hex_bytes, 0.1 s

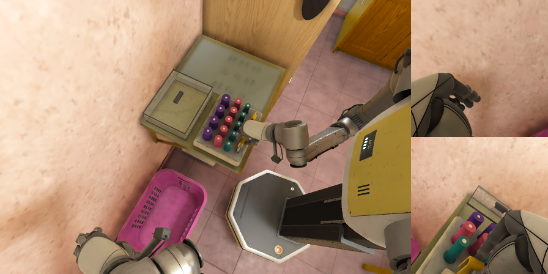R 173 813 313, -9 99 5, -86 -10 50, 5, tips 16 35 134, 17 63 136, 7 49 68, -11 47 60. L -179 570 -39, 0 100 0, 94 0 -35, 104, tips 9 10 133, 25 -112 135, 6 -113 135, -11 -113 131. Base. Camera 950, 3 93 37, 100 -3 0

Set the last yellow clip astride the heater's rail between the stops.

7FE7FB81F8047FA83FFFF800800800800800800800800800800800800800800800800800800000800800800800800800800800800800800800800800800
